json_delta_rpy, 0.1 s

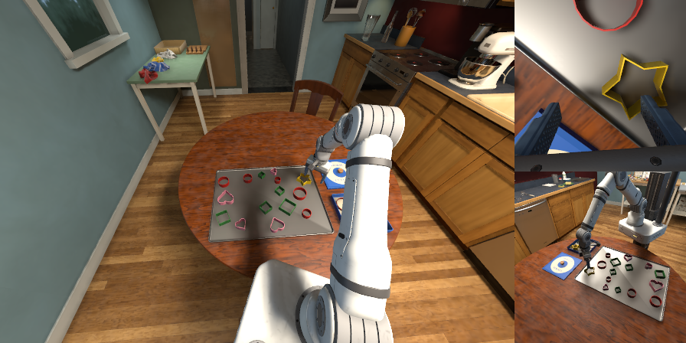R 646 82 813, 0 -1 -100, 33 95 -1, 82. Base. Camera -2 176 1517, 62 22 -75, 33 -94 0

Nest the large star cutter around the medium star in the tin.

{"arm": {"position": {"x": 1.8, "y": 7.5, "z": -2.3}, "rotation": {"roll": 0.4, "pitch": -0.3, "yaw": 0.6}}}
